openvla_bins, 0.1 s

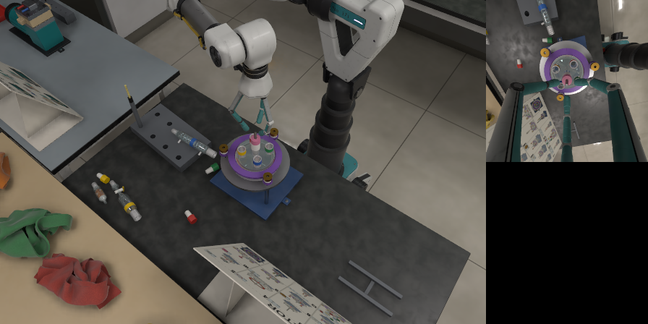R 35 -99 1084, 3 58 82, 99 -11 4, 36, tips 0 -25 200, 21 12 200, -21 12 199. Base. Camera 1130, -2 -57 -82

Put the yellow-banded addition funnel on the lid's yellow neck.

128 128 128 128 128 128 52 128 128 128 128 128 128 128 128 128 128 128 128
